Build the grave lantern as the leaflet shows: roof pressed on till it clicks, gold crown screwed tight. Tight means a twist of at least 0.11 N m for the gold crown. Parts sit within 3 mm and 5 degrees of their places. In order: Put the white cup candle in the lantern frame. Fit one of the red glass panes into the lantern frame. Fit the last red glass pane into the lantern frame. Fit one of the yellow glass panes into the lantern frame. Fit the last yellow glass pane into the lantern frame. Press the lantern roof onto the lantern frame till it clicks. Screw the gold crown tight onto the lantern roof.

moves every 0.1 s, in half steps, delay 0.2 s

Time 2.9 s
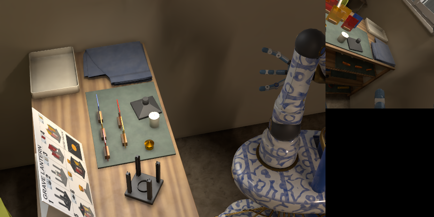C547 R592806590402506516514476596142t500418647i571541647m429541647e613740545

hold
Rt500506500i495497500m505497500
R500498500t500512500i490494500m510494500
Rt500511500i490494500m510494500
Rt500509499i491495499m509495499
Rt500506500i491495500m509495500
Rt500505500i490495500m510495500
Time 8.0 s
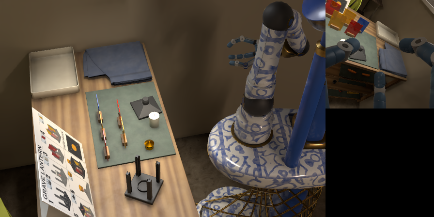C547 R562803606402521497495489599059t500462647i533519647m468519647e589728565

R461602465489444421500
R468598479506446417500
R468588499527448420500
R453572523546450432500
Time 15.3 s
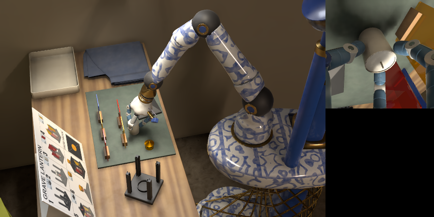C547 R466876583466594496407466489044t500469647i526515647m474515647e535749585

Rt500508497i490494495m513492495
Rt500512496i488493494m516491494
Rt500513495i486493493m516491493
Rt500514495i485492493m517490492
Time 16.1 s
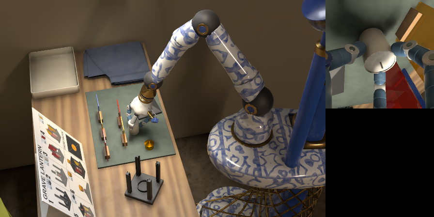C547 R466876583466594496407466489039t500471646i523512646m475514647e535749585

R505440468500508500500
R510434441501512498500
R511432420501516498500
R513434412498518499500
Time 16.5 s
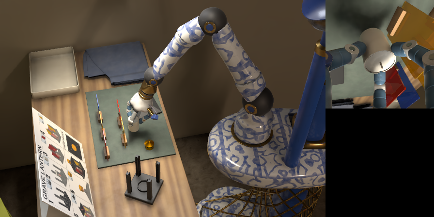C547 R467866578466594497406466493039t500471646i523512646m475514647e540744581

R514434411498520499500
R513434412499520497500
R513438409499520497500
R513442409498518499500
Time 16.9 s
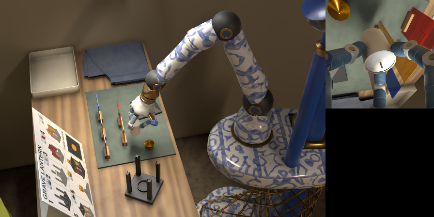C547 R470853562467594501406467504039t500471646i523512646m475514647e549735563

R513450405498518499500
R513460398499520497500
R513476393499520497500
R515488394498518499500
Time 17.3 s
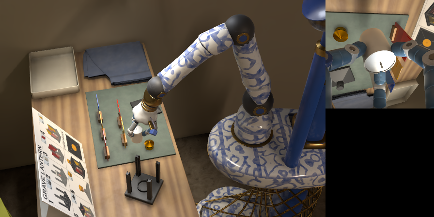C547 R473840542468595505407468517039t500471646i523512646m475514647e557731553

R513496401498518499500
R512500411498516499500
R508510440500510500500
R505518468500504500500
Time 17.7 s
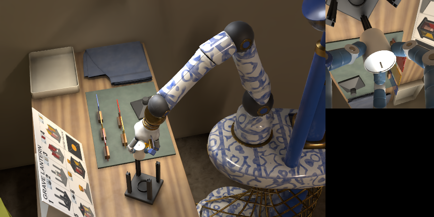C547 R477837517471595510410470532039t500471646i523512646m475514647e556732546

R502514489i484493493m517489492
hold
R502500501
hold
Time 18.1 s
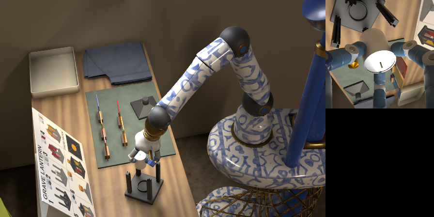C547 R478840511472595512411470535039t500471646i522512646m475514646e553734541

R500502500
R507516500499500497500
R512534500499500495500
R510556499e469514493
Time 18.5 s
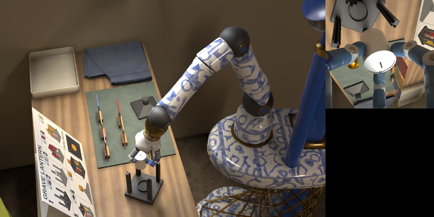C547 R479840511472595511411470535039t500471646i522513646m475514646e553734541

R505572499499500497500
R503580499
R501580498
R503574499
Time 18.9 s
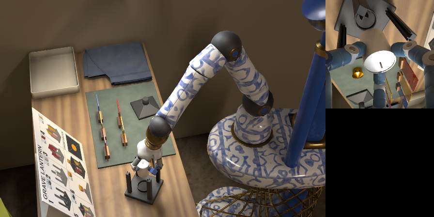C547 R481854511475596511411473535039t500471646i522513646m475514646e547737539

R502566501
R500548500
R501532498
R502522501
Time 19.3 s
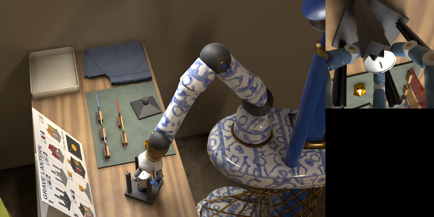C547 R481870511475596512411473535039t500471646i522513646m475514646e538743533

R502516501
R501508498
hold
R500502500498500499500
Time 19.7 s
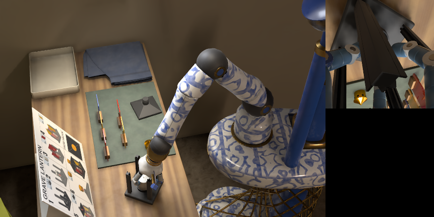C547 R481874511475596512411472535039t500472646i522513646m475514646e536746530

hold
hold
Rt500510497i489493496m513492495
R501500498t500503499i496498499m505497499
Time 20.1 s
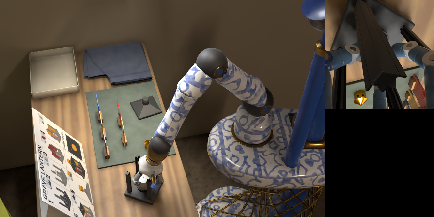C547 R481874511475596511411472535039t500472646i522513646m475514646e536746530

R501498498t500499500i501500500m499500500
R501494498t500499500i501501500m499500500
R502474501t500498500i501501500m499500500
R501450503t500498500i502501500m499501500
R499426502t500495500i505503500m496502500
R497410501502500501500i506503500m497502500
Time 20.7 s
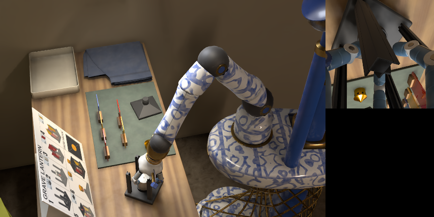C547 R481870511475596511411473535043t500470646i524515646m473515647e537745531

R496404502
R492408509500498500500
R468438534503488499500
R439470562504476500500
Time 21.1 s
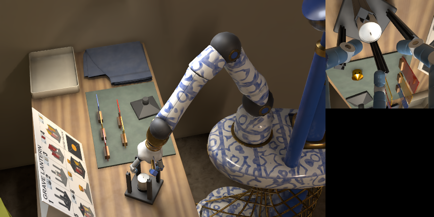C547 R480851511474596511411472535053t500465647i529517647m470517647e546737539

R424492576504470500500
R425498578503468502500
R425498578505466503500
R424498580505468503500
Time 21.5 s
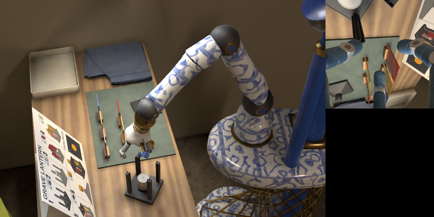C547 R467845524472596508406471518053t500465647i530518647m470517647e546736546

R424502580505468503500e458524554
R426506577505468503500e458530559
R432510571503470502500
R439514562502474504500
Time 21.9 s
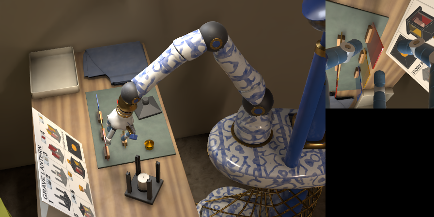C547 R450845541469595503405470493053t500465647i530518647m470517647e538740556

R461520542502482504500
R481522519
R494514506502498501500
hold
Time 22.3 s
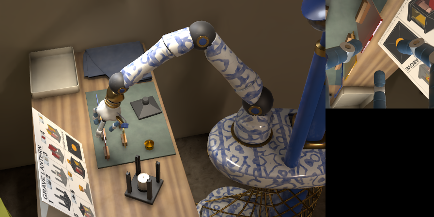C547 R440848551468595499408469478053t500465647i530518647m470517647e530747566

R500500500
hold
Rt500503500i498498500m503498500
R500504500499500495500t500505500i496497500m505497500
R500508500498500487500
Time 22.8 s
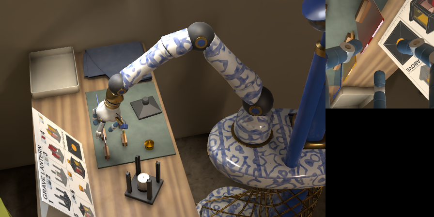C547 R439850552468595500408468477053t500465647i530518647m470517647e529749567

R499514502501502479500t500505500i496498500m505497500
R500518500500502472500t500505500i496498500m505498500
R500520500500502469500i496498500
R498522499500502472500t500502499i496498499m504498498
